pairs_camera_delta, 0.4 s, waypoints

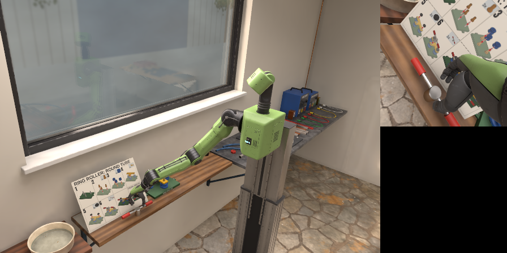R -314 463 1814, 3 92 40, -96 -9 27, 54, tips 15 12 124, 23 81 125, 7 81 126, -10 40 66. Base. Camera 1243, 5 -92 -40

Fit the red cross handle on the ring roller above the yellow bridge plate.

position x=-2 y=+43 z=+17 rotation rx=-1.7 ry=-0.9 rz=-1.7 grip=+1 thumb thumb_x=+0 thumb_y=+0 thumb_z=+0 index index_x=+0 index_y=+0 index_z=+0 middle middle_x=+0 middle_y=+0 middle_z=+0 ring ring_x=+0 ring_y=+0 ring_z=+0 | base forward=+0 left=+0 turn_left=+0.0
